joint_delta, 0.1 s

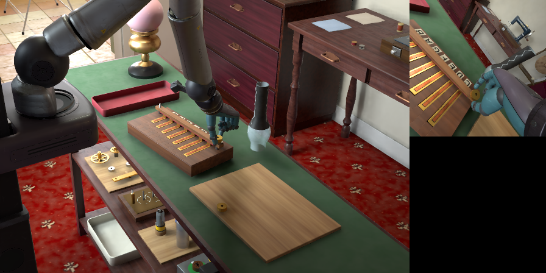R joints 19 57 14 108 -31 -18 -4, 546 5 84, 0 0 -100, 93 36 0, 17, tips 9 24 124, 21 68 125, 6 44 73, -10 41 65, -21 40 59. Torso joints 814. Base. Camera -311 -1161 940, 49 71 -51, 83 -56 2

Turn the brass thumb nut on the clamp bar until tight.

R500500500500500500500489t488509500i511492500m500500500r500500499l500500500 B500500500
